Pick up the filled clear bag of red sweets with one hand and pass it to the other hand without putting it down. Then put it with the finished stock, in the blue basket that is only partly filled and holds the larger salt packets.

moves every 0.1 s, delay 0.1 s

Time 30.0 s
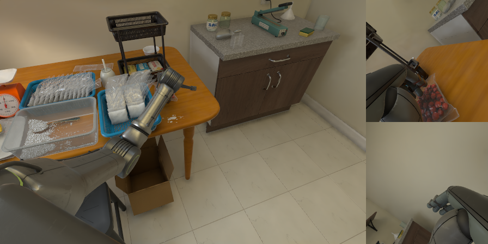C545 R678613317482495598598496518114t518487647i525624648m505625649r485625645l467623622e632627181 L480645451478594526501527404089t518494648i525379649m505396649r485398644l467394629e447629343

Lt500496500m500505500r500505500l500505500
Lm500505500r500505500l500505500
Lt500497500m500505500r500505500l500504500
Lt500497500m500505500r500505500l500504500
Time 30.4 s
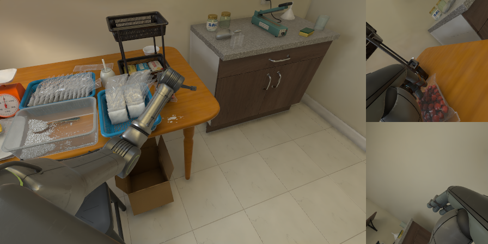C545 R678613317482495598598496518114t518487647i525624648m505625649r485625645l467623622e632627181 L480645451478594526501527404081t518489648i525379649m505402649r485404645l467403630e447629343

Lt500497500m500505500r500505500l500504500
Lt500496500m500505500r500505500l500504500
Lt500496500m500505500r500505500l500504500
Lm500505500r500505500l500504500
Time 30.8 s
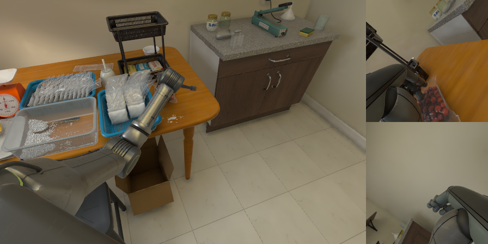C545 R678613317482494598598496518114t518487647i525624648m505625649r485625645l467623622e632627181 L480645451478594526501527404075t518485648i525379649m505408649r485410645l467407630e447629343

Lt500497500m500506500r500505500l500504500
Lt500496500m500506500r500505500l500505500
Lm500506500r500505500l500505500
Lt500496500m500506500r500505500l500505500
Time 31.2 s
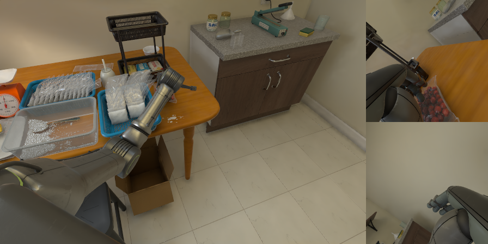C545 R678613317482494598598496518114t518487647i525624648m505625649r485625645l467623622e632627181 L480645451478594526501527404069t518482648i525379649m505413650r485417645l467413630e447629343

Lt500496500m500506500r500505500l500505500
Lt500496500m500507499r500505500l500505500
Lt500496500m500507499r500505500l500505500
Lt500495500m500507499r500505500l500505500
